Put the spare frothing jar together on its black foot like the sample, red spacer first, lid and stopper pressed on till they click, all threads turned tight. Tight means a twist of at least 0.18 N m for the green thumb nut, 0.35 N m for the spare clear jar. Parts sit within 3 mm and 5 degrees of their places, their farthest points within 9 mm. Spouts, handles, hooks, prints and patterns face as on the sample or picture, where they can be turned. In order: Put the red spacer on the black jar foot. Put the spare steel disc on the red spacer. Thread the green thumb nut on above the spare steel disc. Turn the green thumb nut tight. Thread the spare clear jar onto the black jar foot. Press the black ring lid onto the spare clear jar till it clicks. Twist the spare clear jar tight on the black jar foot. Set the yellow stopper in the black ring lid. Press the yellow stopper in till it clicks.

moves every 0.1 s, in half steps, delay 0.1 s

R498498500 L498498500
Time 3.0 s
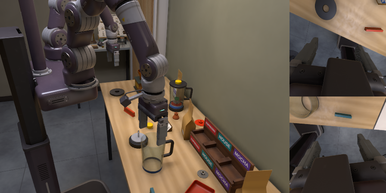C527 R510611401500600500553500415094e475500429 L453619603500600500553500415094e424505573

B502499496
B509497485
B518495471
B526492457
B533489445
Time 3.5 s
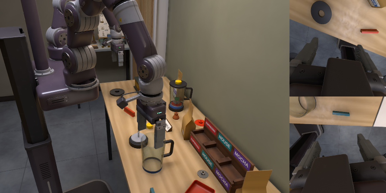C527 R508611396501600500548500412094e476500427 L463619601500600500548500412094e432505573

B539486435
B542485429
B543484426
B543484427
B541485431
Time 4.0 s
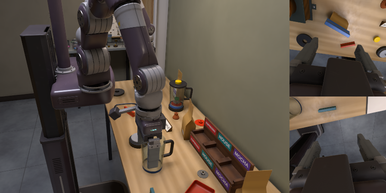C527 R505611376500600500524500403094e480500415 L514619585499600500524500403094e473505567

B537487438
B531489446
B524492459
L492498503 B516495472
B508498486
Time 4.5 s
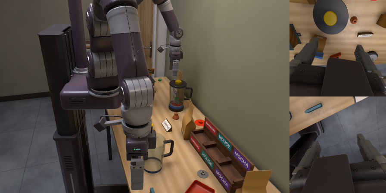C527 R498611361500600500504500400094e481500403 L548619564499600501504501400094e507505553

hold
hold
hold
hold
R502500500
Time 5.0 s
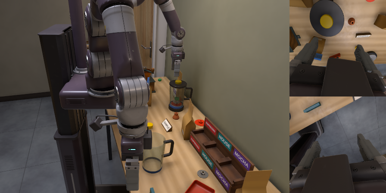C527 R497611360500600500503500400094e481500402 L549619563500600500503500400094e510505551

hold
hold
hold
R514506519500498500460 L513498487500500500460
R534516537500496500460 L533498471500498500460
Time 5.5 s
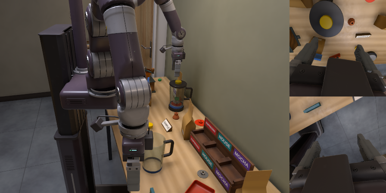C527 R498611360500600500503500400093e481500402 L550619563500600500503500400094e510505551

R556524555500496500463 L558500452500498498460
R569532568500494500500 L573502441498496498487
R573538573500492500500 L576504436498496500500
R574542575500492498500 L576508434500496500500
R570546576502492498500 L565534441500494498500
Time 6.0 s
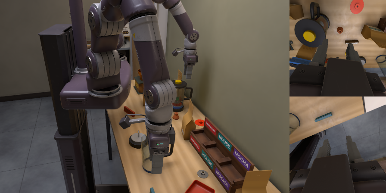C527 R514620377499600499509499400042e491502406 L567620548499600500506501400048e519511544

R567550572502492498500 L552564453498494498500
R567552570502494498500 L541582466498496498500
R569556572500494498500 L533592473
R567560570500492498500 L528598477500496498500
R563560568502492498500 L524598480
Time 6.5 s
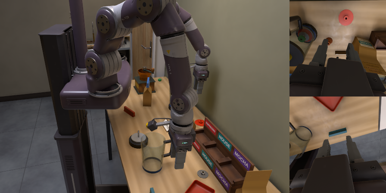C527 R533634395499600499515500401042e509511411 L580639537499600500510501400048e532528538

R563564566502494498500 L520598482
R561566564502494498500 L520598482498498496500
R560568562500494498500 L519598484498496496500
R560572562500494498500 L517596486500496498500
R560572562502494498500 L513576489
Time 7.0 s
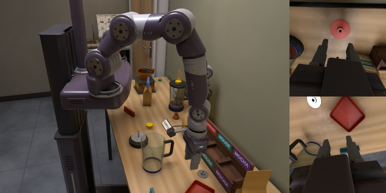C527 R548650411499600500520500402042e526527419 L585664532499600500512500401048e540553534

R558572561502492496500 L507554491500498498500
R556574559500492496500 L504528496
R552572555500494498500
R543560546502496498500
R531544533502496498500
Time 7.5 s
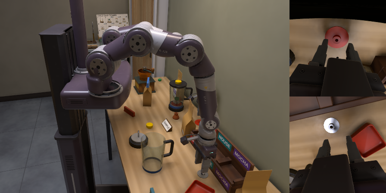C527 R564672427499600500527500404042e538548431 L588676530500600500514500401048e541566533

R518522516
hold
R500498502
hold
hold
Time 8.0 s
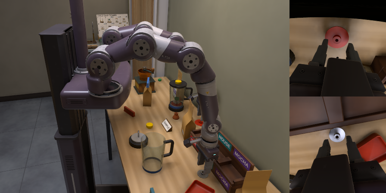C527 R568676431500600500528500404042e540555434 L588676530500600500514500401048e541566533

hold
hold
R496496500 L496496502
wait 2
L498498500
hold
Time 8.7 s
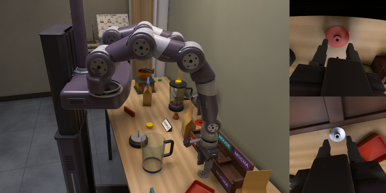C527 R567676431500600500528500404042e540554434 L588676530500600500514500401048e541566533

R500506500 L498506500
R500520502 L498522502
R500528502 L500532502
R500528502 L500530502
R498522502 L498524502
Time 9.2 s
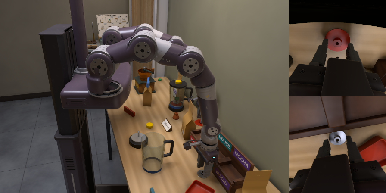C527 R568681431500600500528500404042e541558434 L588681531500600500514500401048e541571533

R498514502 L498516502
R498506500
L498500500
hold
R498498500500500500460 L498498500500500500460
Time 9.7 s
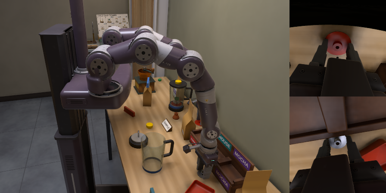C527 R568684431500600500528500404042e541562434 L588684531500600500514500401048e541575533

R498498502500500500460 L498498500500500500460
R498498502500500500473 L498498500500500500460
L496498500500500500479
hold
hold
hold
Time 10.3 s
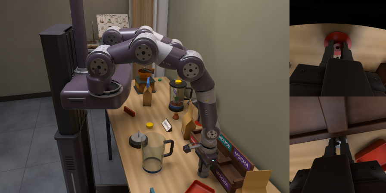C527 R568684431500600500528500404016e541562434 L588684531500600500514500401021e541575533

R498474500 L498478500
R500446498500502500500 L496456500
R503418492500514500500 L494430501500504500500
R507400487500528500500 L486414501500508500500
R509390485500534500500 L484404502500512500500
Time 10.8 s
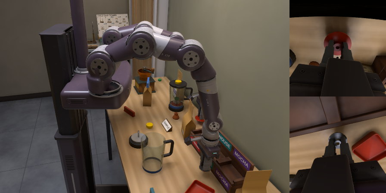C527 R569671430500600500521500402016e540552433 L588674531501600500512500401021e541566533

R510388483500536502500 L484400502500512502500
R512390483500538502500 L482402500500512502500
R513396485500536500500 L476408500500512502500
R509414487498528500500 L458424500500514502500
R503438492500520502500 L442444502500516502500
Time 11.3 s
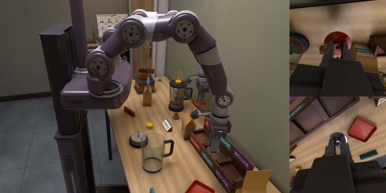C527 R572643426501600500489500401016e533529432 L583649531501600500501500400021e537540533

R502466496500512502500 L444470501500512502500
L454490501500508502500
L472498501
hold
hold
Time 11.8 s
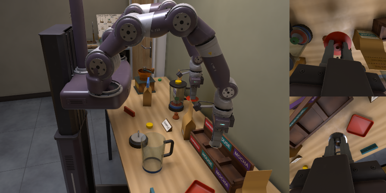C527 R572637425499600500482500402016e531525432 L572644531500600500492500400021e531529533

hold
hold
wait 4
B497501498
B489505493
B477510485
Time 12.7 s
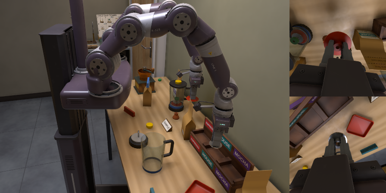C527 R572638425499600500482500402016e530524432 L572644530500600500492500400021e530529533

R490492503500500498500 L490496503 B465515477
B455519470
B448523465
B444525462
B443526461
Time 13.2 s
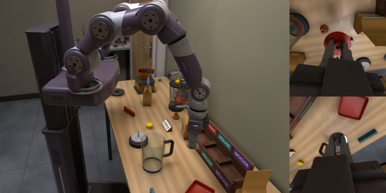C527 R550637422500600500474500403016e504523433 L557643528500600500485500401021e514528534

B443526461
B446524464
B453521468
B460517473
B471512480
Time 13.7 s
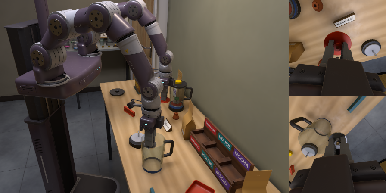C527 R506637423500600500460500408016e468524439 L529643526500600500470500405021e491529538

B484507489
hold
hold
hold
hold
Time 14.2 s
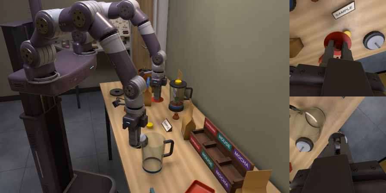C527 R496637424500600500456500410016e457524442 L523644526500600500466500406021e484529540

hold
hold
hold
hold
hold
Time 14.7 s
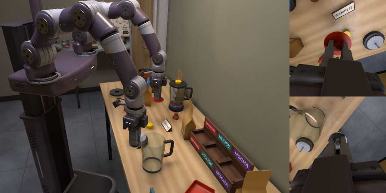C527 R495637424500600500456500410016e457524442 L522643526500600500466500406021e484529540

hold
L486500483500506500500
L476506462500512500500
L466512441500516500500
L458518424498522500500
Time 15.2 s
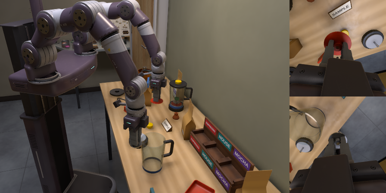C527 R496637424500600500456500410016e457524442 L521644522500600501462501407021e483529537

L454524416498526500500
L452528416498526500500
L454530418498524500500
L454534418498524500500
L456538422498524500500
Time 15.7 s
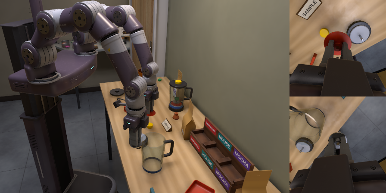C527 R496637424500600500456500410016e457524442 L510650503500600501445500417021e478535522

L459538426498522500500
L468532441498518498500
L476522458498514498500
L488510481
L496502496
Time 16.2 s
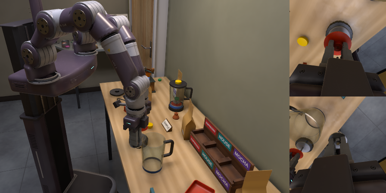C527 R496637424500600500456500410016e457524442 L500661483500600501429501429021e472544510

hold
hold
L491510511
L484520518
L487522515
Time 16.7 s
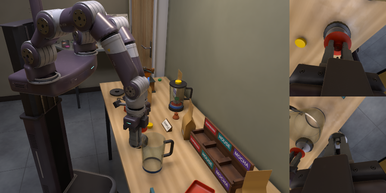C527 R496637424500600500456500410016e457524442 L499662483500600500429500430021e472545510

L493522509
L496528504
L498532502
L498536502
L498534502
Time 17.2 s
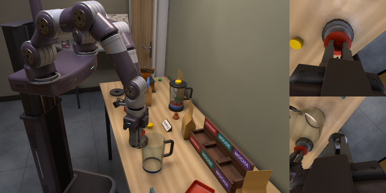C527 R496637424500600500456500410016e457524442 L497669485500600500429500430021e473551509

L500524502
L498512502500500500517
L498504502
hold
hold
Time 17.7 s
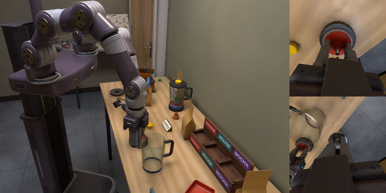C527 R496637424500600500456500410016e457524442 L497676485500600500429500430038e473557508

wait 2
L498476502
R499498506 L498448504
R499496526500494500500 L501424512500492500500
R499496552500488500500 L507410525500478500500
R502498582500482500500 L517414551500452500500
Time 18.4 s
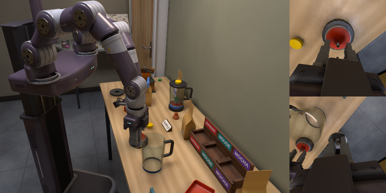C527 R496637426500600500458500409016e457524443 L498666485500600500430500428038e472548510

R504498602500478500500 L527426572500428502516
R505498612500476500500 L532434583500414502500
R505500612502474500500 L532436585500410500500
R503510608502470500500 L531438587502408500500
R502526604502468500500 L531444587502408502500
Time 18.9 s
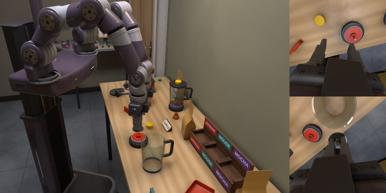C527 R497637452500600499477499403016e460521459 L505646503500600499487499401054e475529524

R503546596502470500500 L533450589500410502500
R503562588502472500500 L535454593500414500500
R502572580502474498500 L535458595502416500500
R501576572502478498500 L536462597502416500500
R499564554500484498500 L536466597502420502500
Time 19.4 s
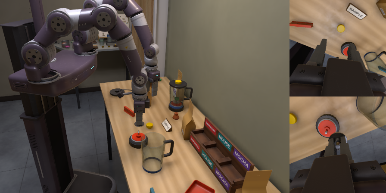C527 R498649474499600500502500400016e466531474 L513634524500600499557499418054e476518541

R500546536500488500500 L535470593502426500500
R498524518502492500500 L528478576502438500500
R499508506 L519484554502452500500
L509490529502474500500
hold
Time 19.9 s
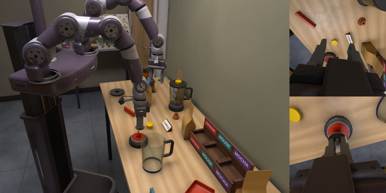C527 R498661485500600500514500401016e469541480 L522627548500600499596500473054e478515554

hold
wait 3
R498498498 L498498498
hold
hold
L496498498
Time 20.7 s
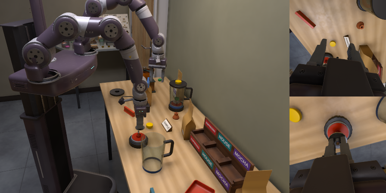C527 R498661485500600500514500401016e469541480 L522626549500600500597500476054e478515555

hold
R498500498
R492510499
R486522497
R490524499
R496522498
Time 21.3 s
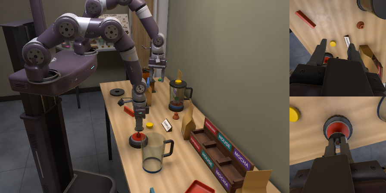C527 R497664485500600500514500401016e469543480 L522626549500600500597500476054e478515555

R498526500
R498528500
R498522500
R498514498500500498516
hold
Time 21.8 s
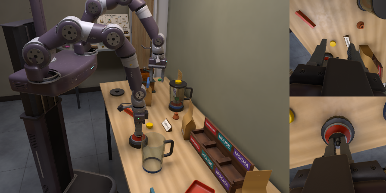C527 R496671485500600500514500401016e471549481 L522626549500600500597500476054e478515555

R498500498500500500500
R498498500
hold
hold
hold
R498476498
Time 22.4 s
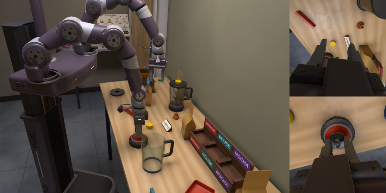C527 R497672485500600500514500401032e471550481 L522626549500600500597500476054e478515555

R498450498500498500500
R497424490500492500500
R496406482500484500500
R497400470500472500500
R496400460500464500526
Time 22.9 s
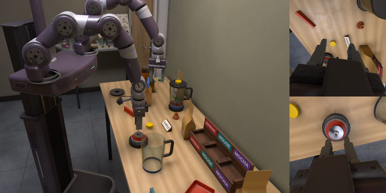C527 R496657483500600500520500402032e467536479 L522626549500600500597500476054e478515555

R496402454500462502500
R495404450500462502500
R496416440498460502500
R495426424498454502500
R493454408500452502500
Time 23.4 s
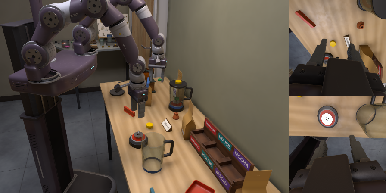C527 R496632470501600500552500415058e457516470 L522626549500600500597500476054e478515555

R494480398500454500500
R496494394498456500500
R494498398498460500500
R494500414498470500500
R494500440498480500500 L498498500
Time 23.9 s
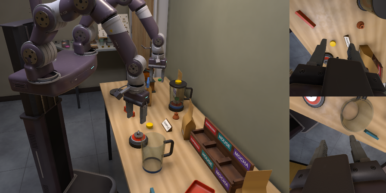C527 R495626445500600501582500443058e454514455 L522626549500600500597500476054e478515555

R495498468498488500500
hold
hold
R500500500
hold
